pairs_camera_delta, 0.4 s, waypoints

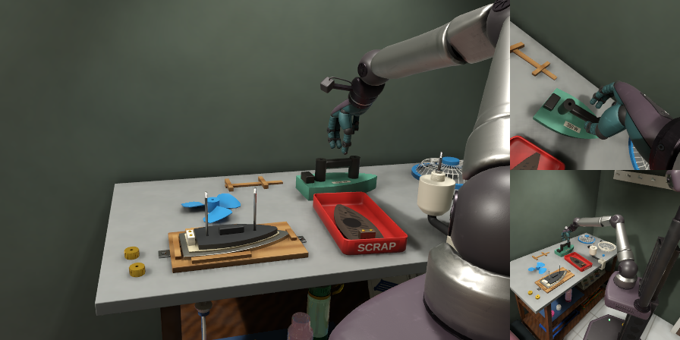R 218 -62 1123, -1 95 32, -26 -31 91, 36, tips 15 21 125, 24 73 125, 6 72 125, -10 41 66, -21 40 59. Base. Camera 426, 1 -95 -32

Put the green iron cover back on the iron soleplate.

position x=-4 y=+22 z=+9 rotation rx=-0.1 ry=-0.5 rz=-0.1 thumb thumb_x=+0 thumb_y=+0 thumb_z=+0 index index_x=+0 index_y=+0 index_z=+0 middle middle_x=+0 middle_y=+0 middle_z=+0 ring ring_x=+0 ring_y=+0 ring_z=+0 little little_x=+0 little_y=+0 little_z=+0 | base forward=+0 left=+0 turn_left=+0.0
